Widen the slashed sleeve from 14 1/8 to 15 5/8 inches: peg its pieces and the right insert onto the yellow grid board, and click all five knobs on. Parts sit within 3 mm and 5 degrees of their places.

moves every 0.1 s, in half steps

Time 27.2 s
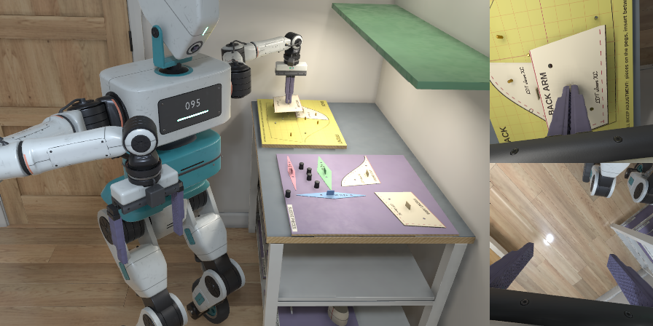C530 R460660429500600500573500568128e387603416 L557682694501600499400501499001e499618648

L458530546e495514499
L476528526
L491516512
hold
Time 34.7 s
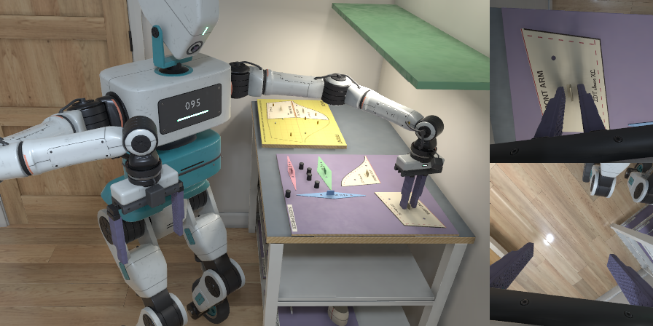C530 R460660429500600500573500568128e387603416 L638695521500600500402500478022e580618568

hold
L501500502500500500500
hold
L500498500
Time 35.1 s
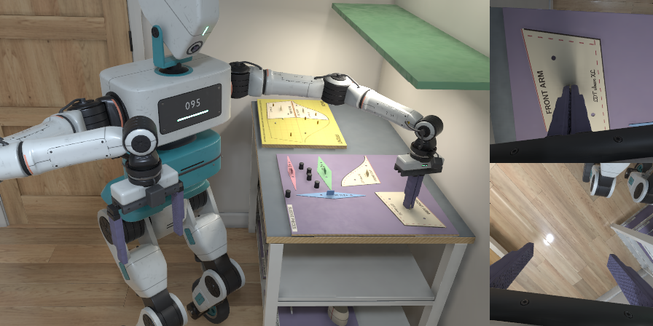C530 R460660429500600500573500568128e387603416 L638695521500600500403500478001e580618568

L497484499
L499468498
L500454500
L501450502
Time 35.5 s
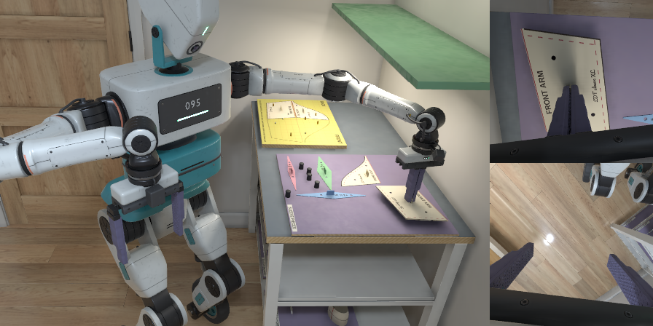C530 R460660429500600500573500568128e387603416 L638687521500600500402500478001e581616569

L500456500
L500470500
L500486500
hold
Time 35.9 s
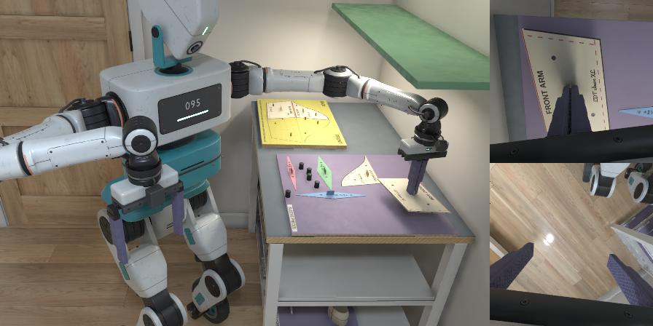C530 R460660429500600500573500568128e387603416 L638682521500600500403500478001e581613569

hold
hold
B497500505
B490500519
B481499536
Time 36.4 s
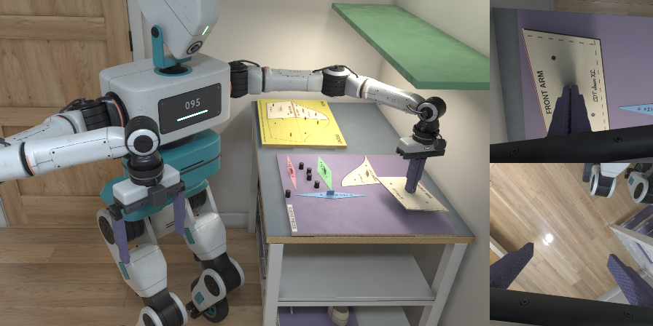C530 R462660430500600500571500570128e389603416 L637682526500600500403500476001e579613573

R500498504 L500498507 B475499547
R501498502 B475499547
B481500535
B491500516
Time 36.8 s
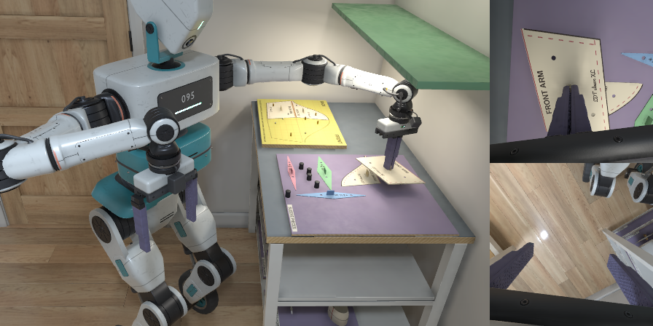C530 R469659440500600500562500579128e398603416 L630682559500600500407500463001e566613598

R498502497 L500502493
hold
hold
hold
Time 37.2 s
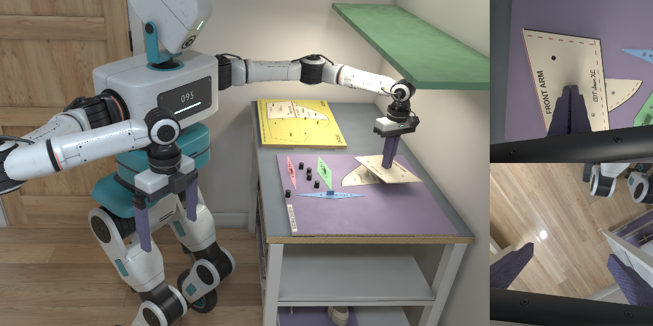C530 R468660440500600500561500579128e398604416 L630682559500600500407500463001e565613598

hold
hold
L486494515500502500500
L471488534500504500500
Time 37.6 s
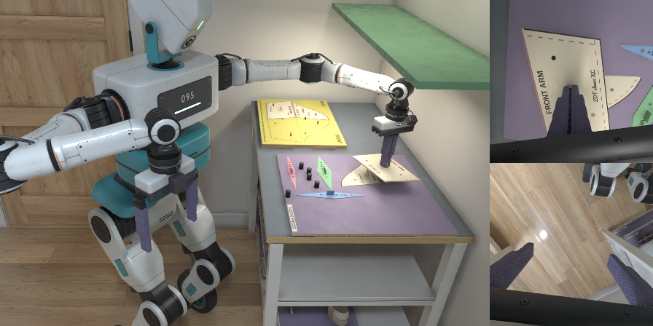C530 R469660440500600500561500579128e398603416 L628681561500600500407500464001e565613600

L455486557500506500500
L441490570500508500500
L435494578500508500500
L433496579499508503500
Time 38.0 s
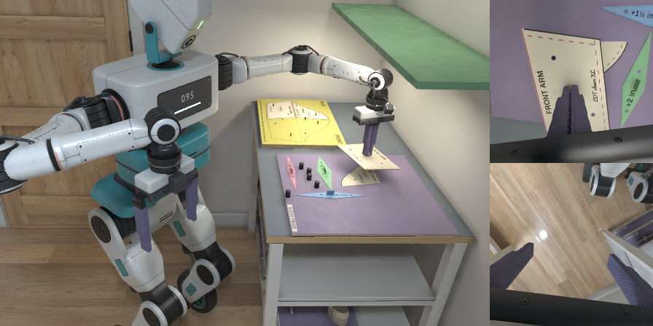C530 R468660440500600500561500579128e398604416 L617679574501600500405502468001e557613622

L433498579499508503500
L433500579499510503500
L432502580501510502500
L432502580501508502500
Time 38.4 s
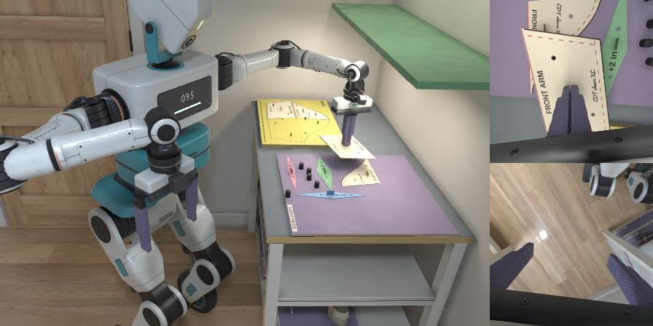C530 R468660440500600500561500579128e398604416 L600679594501600500403501476001e544614640

L433500579499508503500
L433500579499510503500
Re500500500 L433500579501510502500e420510553
L435500578501508502500e415516546
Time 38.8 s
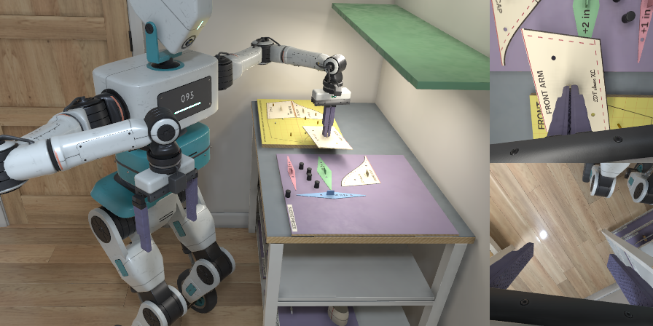C530 R468660440500600500561500579128e398604416 L585679611501600500401501483001e526615654

L435500578501508502500
L433500579501508502500
L433500579501508502500
L433502579501508502500e406508521
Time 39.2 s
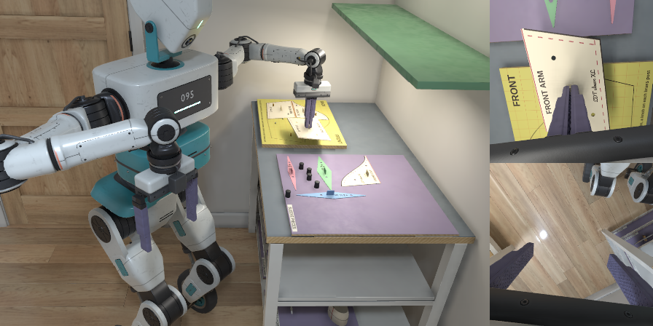C530 R468660440500600500561500579128e398603416 L571679629501600500401501489001e506617662

L433506579501508502500e410508514
L436512576501510502500e412506508
L439518574501510502500e419506501
L444526566500508500500e428504496
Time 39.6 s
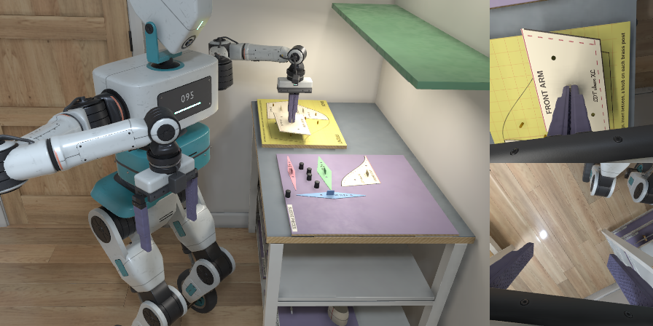C530 R469659440500600500561500579128e398603416 L557682645500600500400500496001e486619664

L462532546500504500500e449506496
L479528527501504502500
L492516510
L498506504
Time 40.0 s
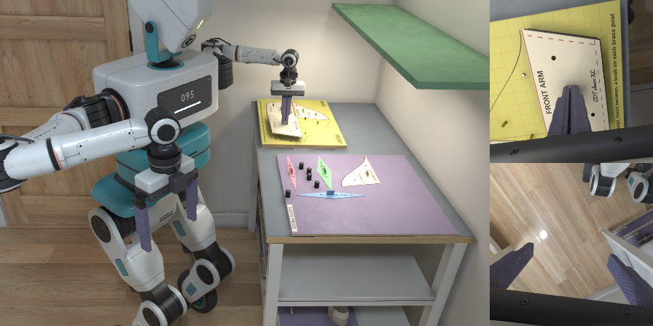C530 R468660440500600500561500579128e398603416 L552687650500600500400500499001e478620663

hold
hold
L502508499
L502518499
L501520497
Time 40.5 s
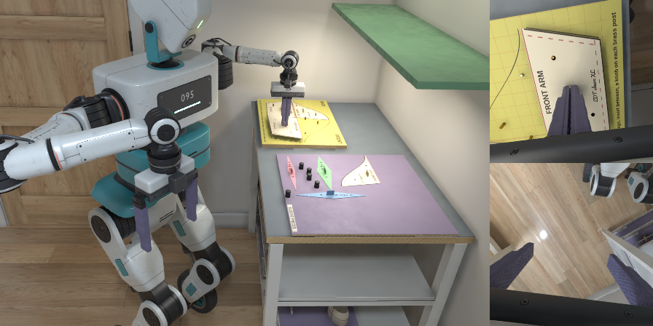C530 R468660440500600500561500579128e398603416 L552689650500600500400500498001e479620663

L501518497
L499514498
L500510500
hold
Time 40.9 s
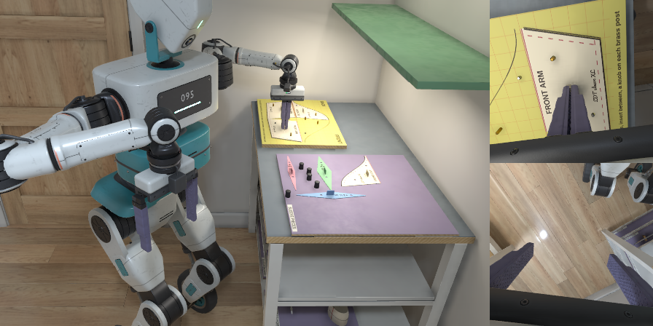C530 R468660440500600500561500579128e398603416 L552692650500600500400500498001e479620663

L500504500
hold
hold
L500504500500500500521
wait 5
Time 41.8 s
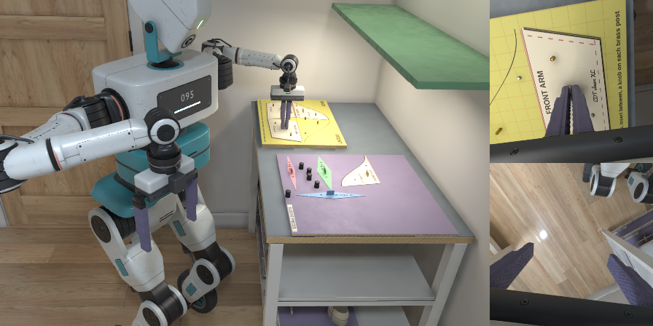C530 R468660440500600500561500579128e398603416 L552693650500600500400500499016e479620663

hold
hold
L500488500
L500468500e500500500
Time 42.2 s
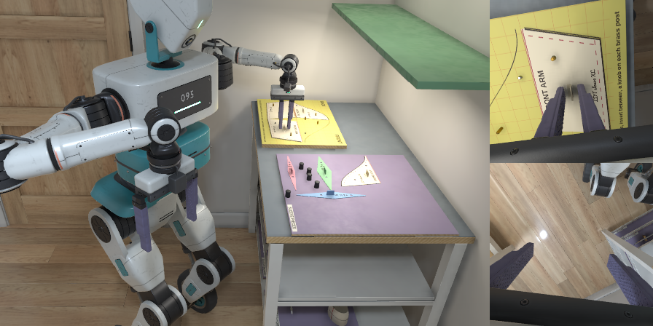C530 R468660440500600500561500579128e398603416 L552691650500600500400500499022e479620663

L509452488
L530448464500498500500
L548456444
L559470427e584492501
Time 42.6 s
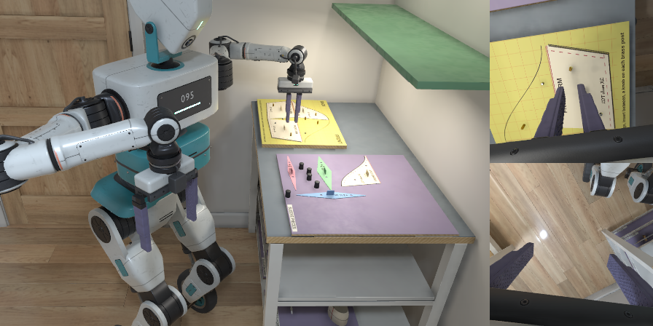C530 R468660440500600500561500579128e398603416 L560681641500600500400500498022e486618664

L565482422e595498495
L567492421e598496488
L567498418500498500500e598494481
L567500418e597494475
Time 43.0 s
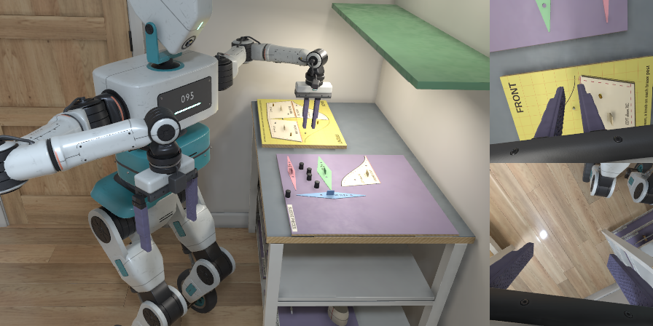C530 R468659440500600500561500579128e398604416 L575679623499600501400499497022e508617661

L568500420499498498500e592496466
L566500419
L568498420
L567500421
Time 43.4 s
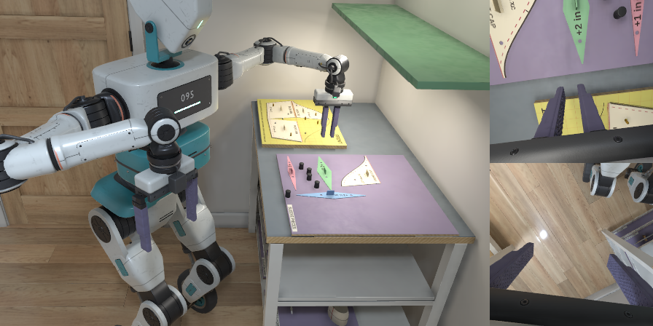C530 R468660440500600500561500579128e398603416 L590679605499600500400499496022e529615653

L567500418
L567500418499498498500
L566502419
L567506421
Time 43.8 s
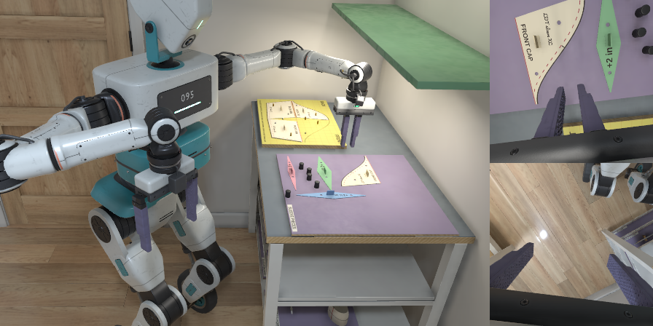C530 R468660440500600500561500579128e398603416 L603679590499600500400499495022e546613638

L567510421
L563518425
L550524440501498497500
L533526462
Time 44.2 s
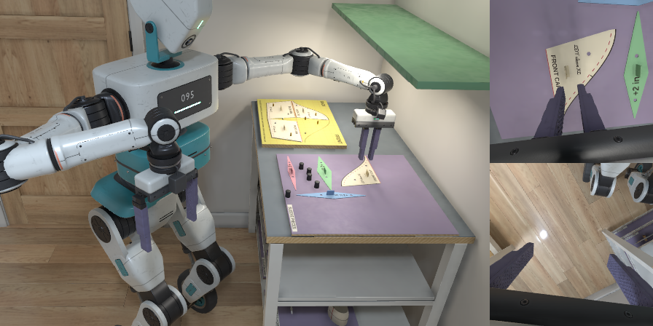C530 R469660440500600500561500579128e398603416 L616683574499600500400499494022e558614621

L519520482
hold
L500502500
hold
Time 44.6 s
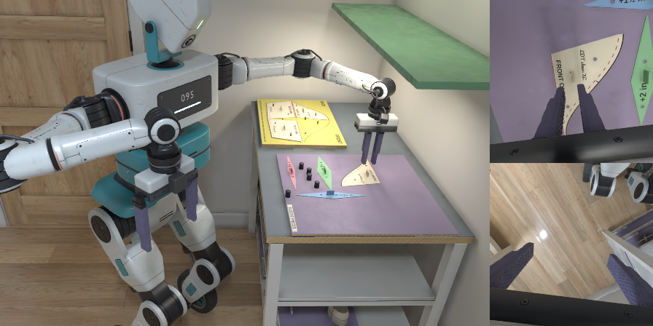C530 R468660440500600500561500579128e398603416 L618686571500600500400500494022e559615617

hold
L499516487500504500500
L499532475500506500500
L499538479
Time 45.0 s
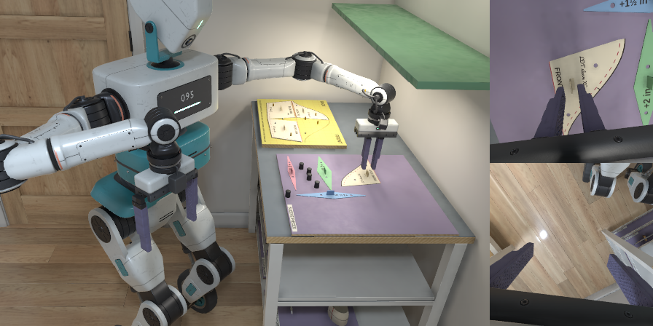C530 R468660440500600500561500579128e398603416 L618690568500600501400500497022e560616616

L500536493
L500526500e502500496
L500512500
L500502500
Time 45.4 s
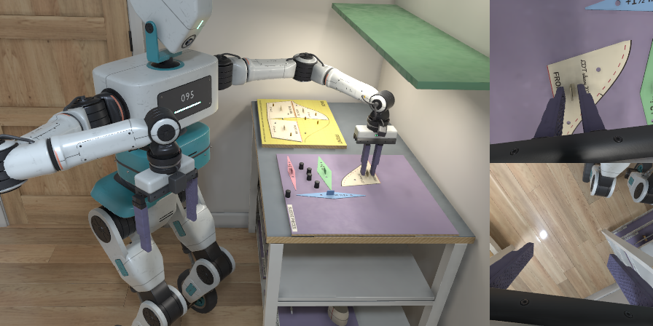C530 R468660440500600500561500579128e398603416 L618695567500600500400500497022e561617614

hold
hold
L500500500500500500478
hold
hold
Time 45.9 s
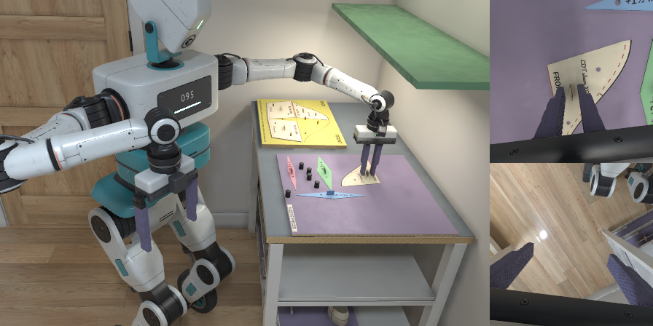C530 R468660440500600500561500579128e398603416 L618695567500600500400500497022e561617615

hold
hold
hold
L500496500
L500478500
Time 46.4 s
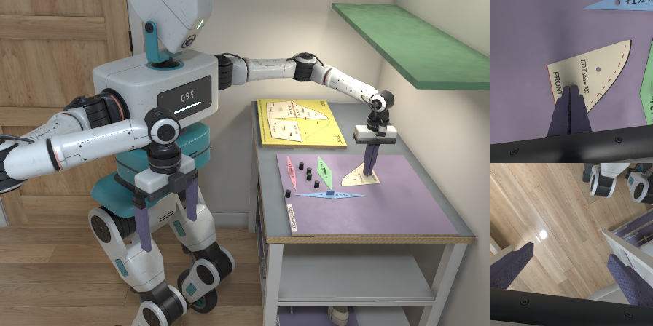C530 R468660440500600500561500579128e398603416 L618695567500600500400500497001e561617615

L500456500
L500450500
L500458500
L500478500
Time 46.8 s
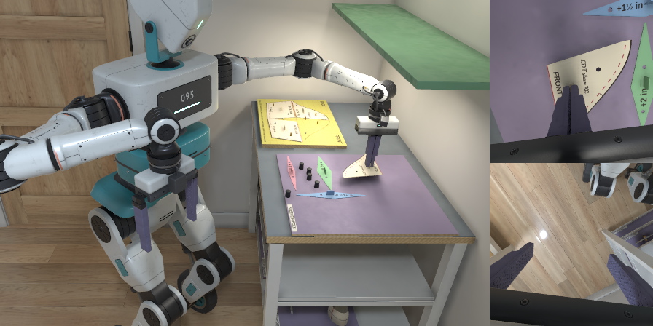C530 R468660440500600500561500579128e398603416 L618685567500600500400500497001e560614615

hold
L500500500
hold
L500498500
L499494505500492500500
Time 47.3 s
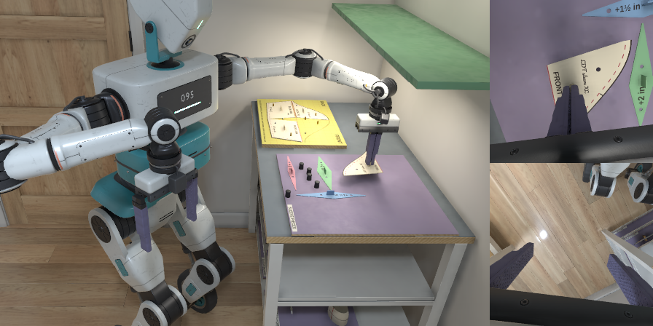C530 R468660440500600500561500579128e398603416 L618684567500600500400500496001e560614615

L494488513500482500500
L488484523498474501500
L486486532498468501500
L485490537500464500500
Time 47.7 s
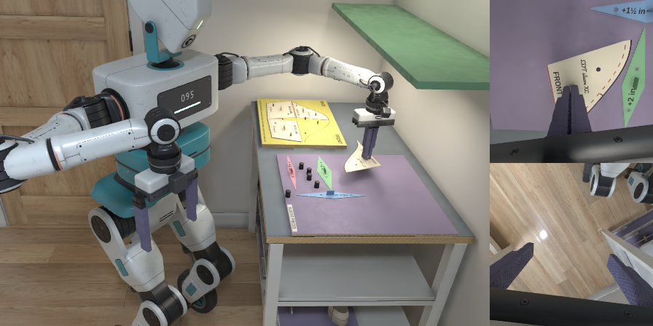C530 R468660440500600500561500579128e398603416 L615681573500600500403500475001e558613620

L483492538500462500500
L481492539500462500500
L481494539501464502500
L482496536501464502500
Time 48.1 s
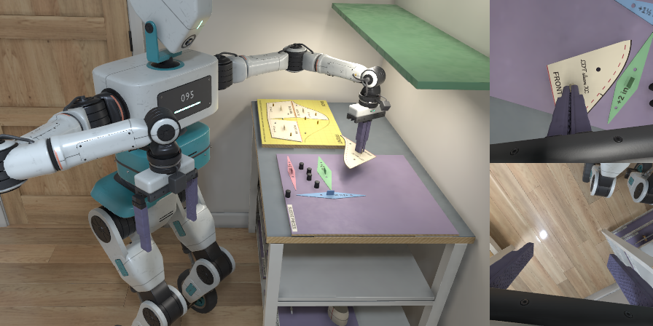C530 R468660440500600500561500579128e398603416 L612680581500600500413500452001e554613628

L482498536500462500500
L481498539500462500500
L481498539500464500500
L483500538500464500500
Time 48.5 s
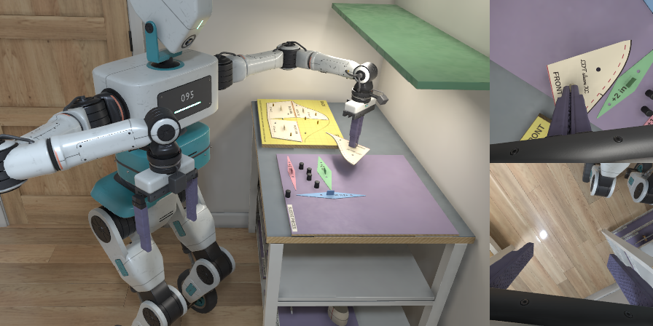C530 R468660440500600500561500579128e398603416 L607679590500600500432500426001e549613635

L483500538501462502500
L483500538501462502500
L481500539500464500500
L481500539500464500500
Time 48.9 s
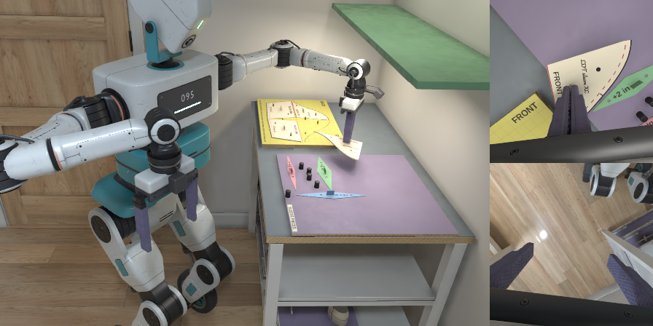C530 R468660440500600500561500579128e398603416 L603679599500600500456500410001e543614641

L483500538500464500500
L483500538500464500500
L482500541500462500500
L481500539500462500500
